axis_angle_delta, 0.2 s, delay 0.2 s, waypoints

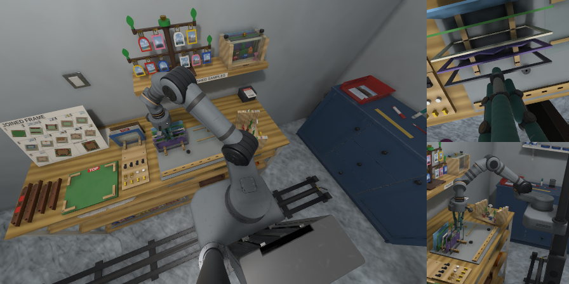R 555 232 152, 0 0 -100, 50 -86 0, 21. Camera 5 145 863, 51 -18 -84, -34 -94 0

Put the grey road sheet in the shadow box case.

position: 0.0 0.0 -2.2; rotation: 0.16 -0.28 -0.95 0.8
